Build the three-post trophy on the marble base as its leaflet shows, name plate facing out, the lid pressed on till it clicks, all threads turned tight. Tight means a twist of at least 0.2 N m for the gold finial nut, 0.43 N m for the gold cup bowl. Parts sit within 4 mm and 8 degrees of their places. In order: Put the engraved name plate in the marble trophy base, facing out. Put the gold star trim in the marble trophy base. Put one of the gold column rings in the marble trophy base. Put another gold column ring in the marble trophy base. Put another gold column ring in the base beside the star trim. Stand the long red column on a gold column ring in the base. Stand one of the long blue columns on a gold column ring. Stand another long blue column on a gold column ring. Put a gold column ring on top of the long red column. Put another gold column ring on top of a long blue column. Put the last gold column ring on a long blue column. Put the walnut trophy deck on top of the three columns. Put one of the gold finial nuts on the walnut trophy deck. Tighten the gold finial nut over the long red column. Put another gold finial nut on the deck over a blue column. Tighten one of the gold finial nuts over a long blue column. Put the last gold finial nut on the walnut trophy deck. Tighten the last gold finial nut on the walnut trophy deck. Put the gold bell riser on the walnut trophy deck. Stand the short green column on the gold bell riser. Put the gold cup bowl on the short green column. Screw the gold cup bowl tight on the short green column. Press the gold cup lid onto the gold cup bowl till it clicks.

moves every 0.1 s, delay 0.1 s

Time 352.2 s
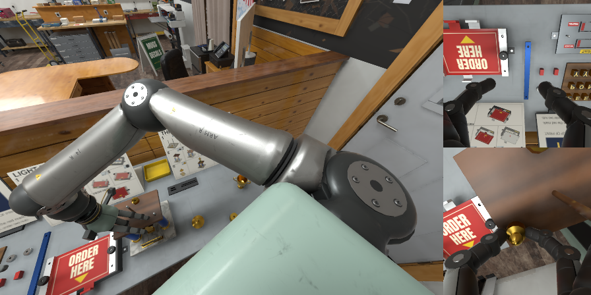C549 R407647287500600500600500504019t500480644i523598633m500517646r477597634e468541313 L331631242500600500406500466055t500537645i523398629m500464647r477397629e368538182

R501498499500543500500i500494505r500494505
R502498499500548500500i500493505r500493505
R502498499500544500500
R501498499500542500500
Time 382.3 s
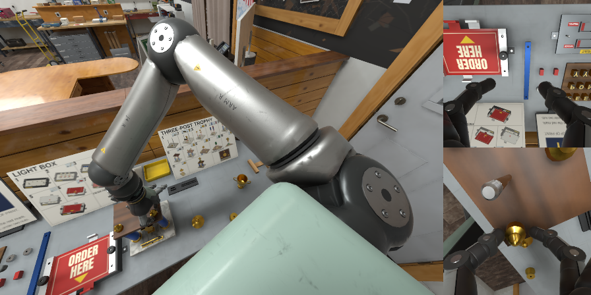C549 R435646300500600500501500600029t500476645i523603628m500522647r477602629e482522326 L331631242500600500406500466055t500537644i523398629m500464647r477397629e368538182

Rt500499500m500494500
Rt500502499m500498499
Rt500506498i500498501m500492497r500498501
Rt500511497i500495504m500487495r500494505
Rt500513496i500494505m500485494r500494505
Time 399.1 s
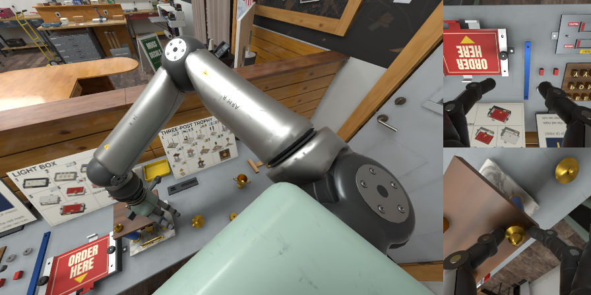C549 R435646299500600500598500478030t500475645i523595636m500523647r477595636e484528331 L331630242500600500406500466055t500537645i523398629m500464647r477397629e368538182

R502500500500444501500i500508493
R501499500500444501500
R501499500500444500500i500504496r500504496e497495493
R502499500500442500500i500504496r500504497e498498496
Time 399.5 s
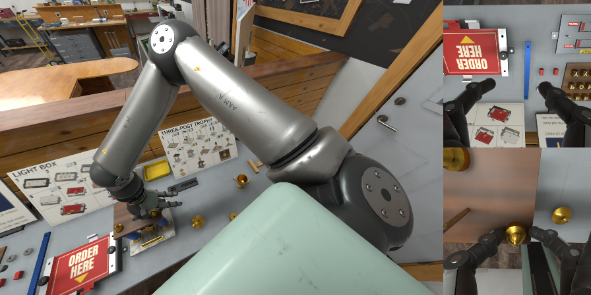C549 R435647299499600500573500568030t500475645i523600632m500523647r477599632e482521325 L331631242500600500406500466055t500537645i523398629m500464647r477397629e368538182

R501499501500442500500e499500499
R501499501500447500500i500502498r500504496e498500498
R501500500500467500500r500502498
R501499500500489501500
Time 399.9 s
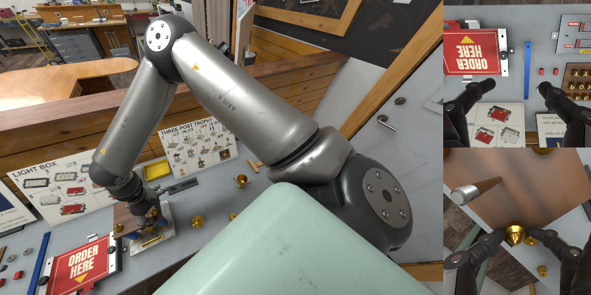C549 R435647300500600500502500600030t500475645i523599633m500523647r477602630e481520324 L331631242500600500406500466055t500537644i523398629m500464647r477397629e368538181

hold
Ri500502498
Rt500502500i500505495m500498500
Rt500505500m500495500
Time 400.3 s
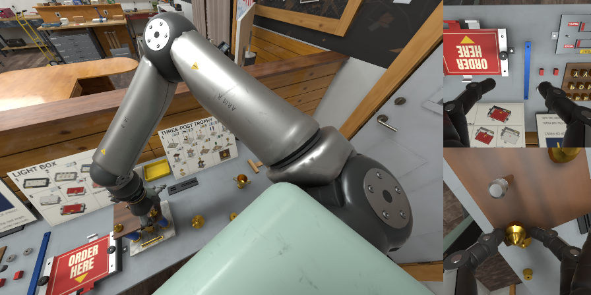C549 R435647300499600500497500600030t500475645i523597634m500523647r477603629e481520324 L331631242500600500406500466055t500537644i523398629m500464647r477397629e368538182

Rt500501500i500506495
Rm500495500
Rm500495500
Rt500504499m500497499
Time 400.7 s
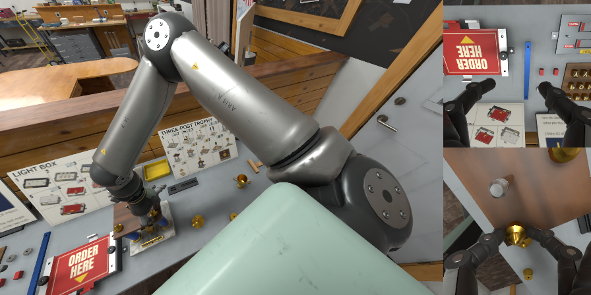C549 R435647300499600500498500600025t500476645i523602630m500518647r477603629e481520324 L331631242500600500406500466055t500537644i523398629m500464647r477397629e368538182

Rt500509498i500499501m500491497r500496503
Rt500513496i500495505m500486494r500494505
R502500499500504500500t500513496i500492507m500485494r500494505e500507504
R502499499500522500500t500513496i500493506m500484494r500494505e504519515
R502499499499542499500i500494505r500494505
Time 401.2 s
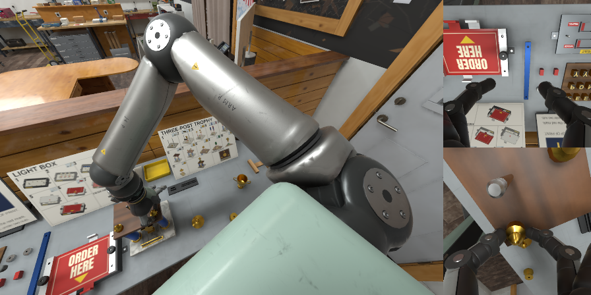C549 R435647300500600500500500600022t500478645i523598633m500517646r477598633e482521325 L331631242500600500406500466055t500537644i523398629m500464647r477397629e368538182

R502499500499550500500i500494504r500493505
R502499500500553500500i500495504r500493504
R502499499501552499500r500493504
R502499499500552499500i500495503r500493504
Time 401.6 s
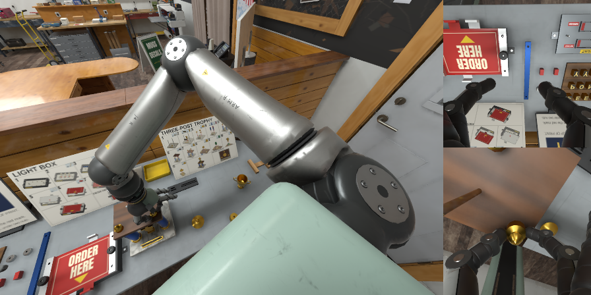C549 R435647299500600500572500569022t500478645i523590639m500517646r477589639e485531333 L331631242500600500406500466055t500537645i523398629m500464647r477397629e368538181

R502499500500553500500i500497502r500493504
R502499500500553500500r500493504e502513505
R502499500500552500500i500498501r500494503
R502499499500552499500
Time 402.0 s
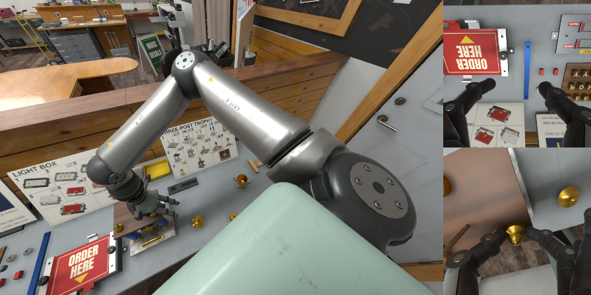C549 R435647299500600500600500496022t500478645i523587641m500517646r477581644e487537336 L331631242500600500406500466055t500537644i523398629m500464647r477397629e368538181

R502499499500552499500e500510502
R502499500501552500500i500498501r500498501
R502499499501552500500e500510502
R502499499500552500500
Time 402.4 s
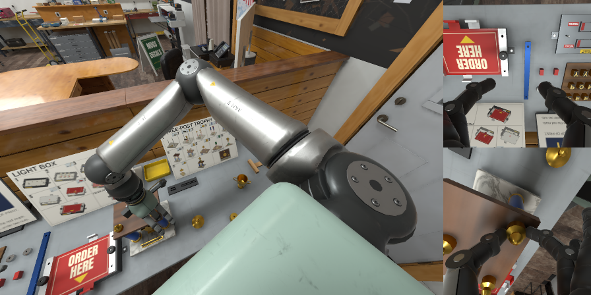C549 R435647299500600500567500426022t500478645i523585642m500517646r477578645e487542338 L331630242500600500406500466055t500537644i523398629m500464647r477397629e368538181

R502499499500552499500i500498501
R502499499500552499500e499509500
R502499499500552500500e499502499
R502499499500552500500e498497498
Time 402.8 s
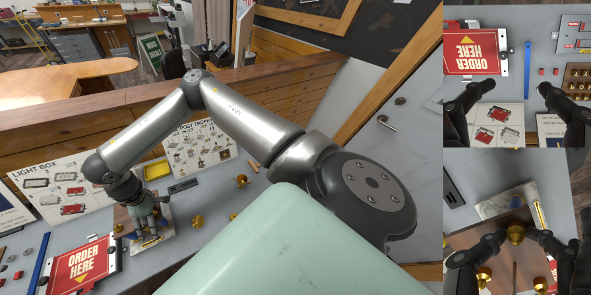C549 R435646299500600500493500400021t500478645i523583643m500517647r477578645e488545339 L331630242500600500406500466055t500537644i523398629m500464647r477397629e368538181

R502499499500552500500i500498501
R502499499500549500500e498497498
R503499499499530500500
R503499499500510500500
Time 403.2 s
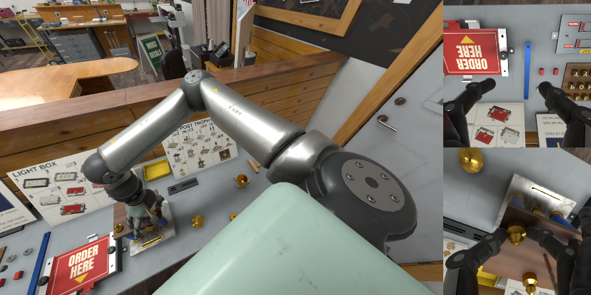C549 R435647299500600500428500430022t500479645i523581644m500518647r477578645e488545338 L331631242500600500406500466055t500537644i523398629m500464647r477397629e368538181

hold
R502499499500499500500
hold
hold
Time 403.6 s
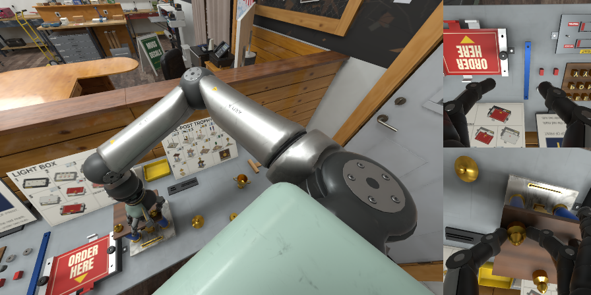C549 R435647299500600500426500433021t500479645i523581644m500518647r477578645e488545339 L331630242500600500406500466055t500537645i523398629m500464647r477397629e368538181

R502499499500495500500t500508497m500487495e497496497
R502499499500487500500t500503499m500496499e498493498
R503499498500469500500t500499500m500500501
R503499498500451500500m500501500
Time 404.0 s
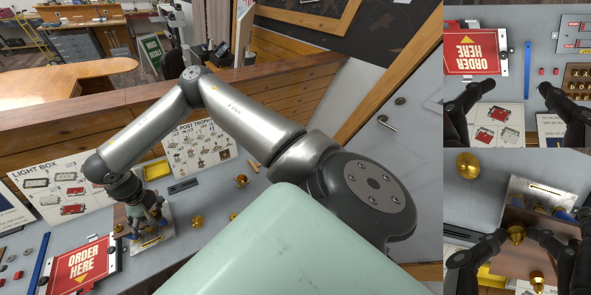C549 R435647299500600500432500427022t500478645i523581644m500518647r477578645e487543338 L331631242500600500406500466055t500537644i523398629m500464647r477397629e368538181

R502499499500443501500t500499500e496485494
R501499500500442501500t500499500m500501499
R502499500500443501500t500497500m500503500
R502499500500442500500t500497500e495483491
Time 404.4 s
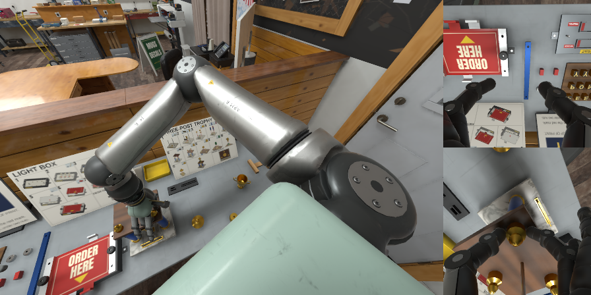C549 R435647299500600500505500400026t500476645i523581644m500519647r477577645e486537336 L331631242500600500406500466055t500537644i523398629m500464647r477397629e368538181

R502499501500442500500t500497499
R502499501500442500500t500499500i500501499m500502500r500502499
R502499500500443501500t500501500i500511493r500513493e495484489
R502499500499443501500i500516490r500519489
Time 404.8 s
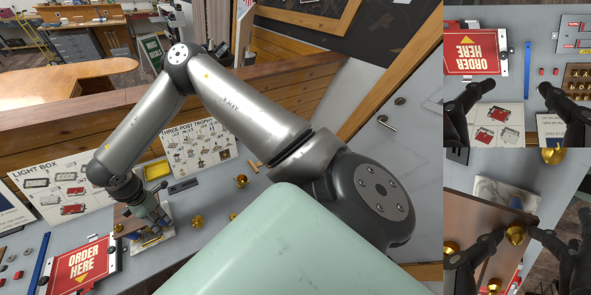C549 R435647299500600500587500450031t500473645i523581644m500522647r477578645e484528331 L331631242500600500406500466055t500537645i523398629m500464647r477397629e368538182

R502499501499443500500i500515490r500519488
R502499501500443500500i500512491r500512491
R501499501500442501500r500507494e493484483
R501499500500442501500i500505496r500505496
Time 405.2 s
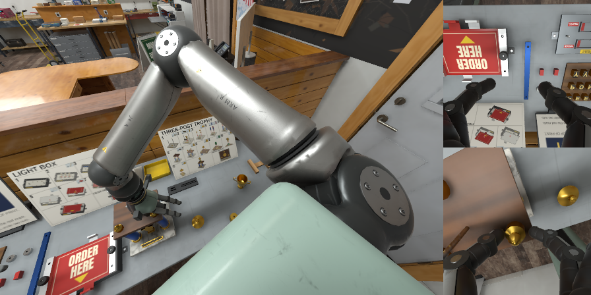C549 R435647299500600500597500524031t500475645i523597634m500523647r477598634e482524327 L331631242500600500406500466055t500537644i523398629m500464647r477397629e368538182

R501499500500443501500e497495494
R502499500500443500500e499503501
R501500501500442500500e499502500
R501500501499442501500e499502500
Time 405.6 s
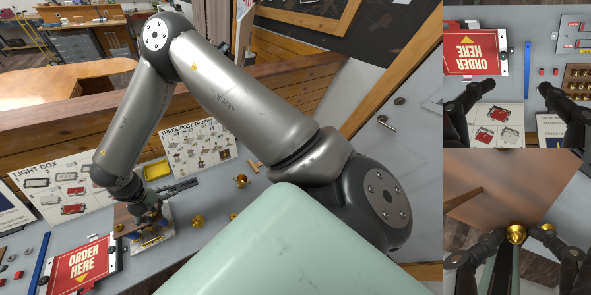C549 R435647299500600500533500594031t500475645i523602629m500523647r477603629e481520323 L331631242500600500406500466055t500537644i523398629m500464647r477397629e368538182

R501499500499443501500
R501499499500447500500
R501499499501467500500
R501499499500488500500
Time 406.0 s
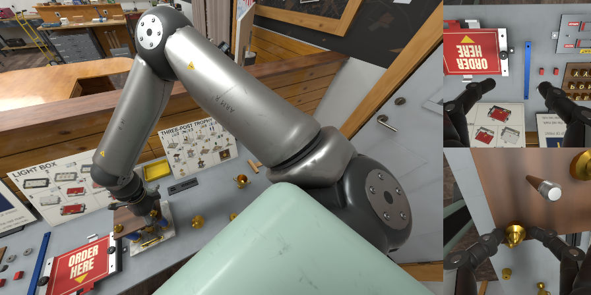C549 R435647299500600500461500592031t500475645i523602630m500523647r477602629e480517320 L331631242500600500406500466055t500537644i523398629m500464647r477397629e368538181

hold
hold
R502499501500501501500t500503500m500497500
R502499500500502501500t500506500m500494500e501506505
